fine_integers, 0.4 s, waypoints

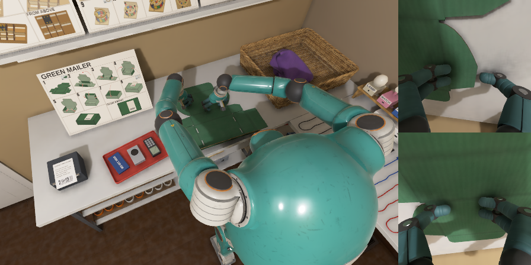R 587 -33 4, 26 5 -96, 1 100 5, 46, tips 0 -32 129, 12 30 130, -12 31 131. L 652 129 3, 19 -12 -97, 3 99 -11, 47, tips 0 33 129, 12 -30 130, -12 -31 130. Base. Camera -119 346 936, 52 -22 -83, -37 -93 2
58669,-3268,429,232,28804,774,4601,0,-3244,12902,1151,3037,12967,-1151,3096,13051,65222,12904,267,297,29394,-1714,4674,0,3344,12854,1151,-3003,13019,-1152,-3077,13043,0,0,0

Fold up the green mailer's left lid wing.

58495,-3325,-1221,239,28857,827,4609,0,-3151,13337,1151,3204,13420,-1151,3124,13060,65306,10488,-400,325,29404,-1891,3738,0,3291,13191,1151,-3203,13129,-1152,-3023,13032,-3,-14,-1
